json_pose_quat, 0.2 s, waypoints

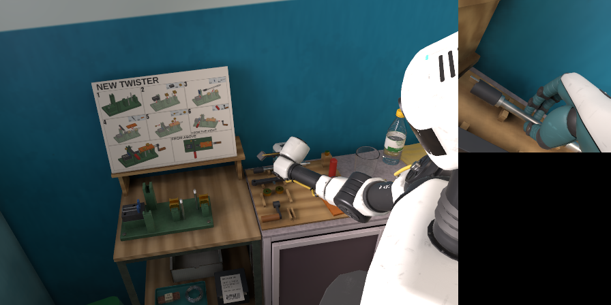R 517 -645 32, 13 -16 -98, 62 -76 21, 6, tips 15 35 124, 24 56 125, 5 56 125, -10 41 57, -22 41 52. Base. Camera 39 358 911, 46 -66 -59, -85 -53 -7
{"arm": {"position": [0.517, -0.645, 0.032], "rotation": [0.097, 0.937, 0.335, 0.036], "gripper": 0.006, "thumb": [0.015, 0.035, 0.124], "index": [0.024, 0.056, 0.125], "middle": [0.005, 0.056, 0.125], "ring": [-0.010, 0.041, 0.057], "little": [-0.022, 0.041, 0.052]}, "base": [0.000, 0.000, 0.000]}

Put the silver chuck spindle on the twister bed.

{"arm": {"position": [0.517, -0.645, 0.040], "gripper": 0.000, "thumb": [0.018, 0.064, 0.111], "index": [0.021, 0.043, 0.119], "middle": [0.005, 0.041, 0.117], "ring": [-0.010, 0.043, 0.056], "little": [-0.021, 0.041, 0.051]}}
